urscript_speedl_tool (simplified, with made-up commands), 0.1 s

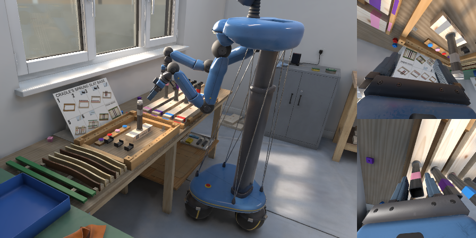R -46 614 2040, 0 100 0, 100 0 1, 44. L -131 589 1630, -58 82 3, -5 0 -100, 94. Base. Camera 790, 3 41 91, 100 -7 0

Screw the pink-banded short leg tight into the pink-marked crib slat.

right: speedl(in_tool([-0.003, 0.005, 0.006, 0.00, 0.00, 0.00]), a=5)
right: rq_move(245)
left: speedl(in_tool([0.000, 0.000, 0.000, 0.00, 0.00, 0.00]), a=5)
left: rq_move(0)
set_base([0.000, 0.000, 0.00])
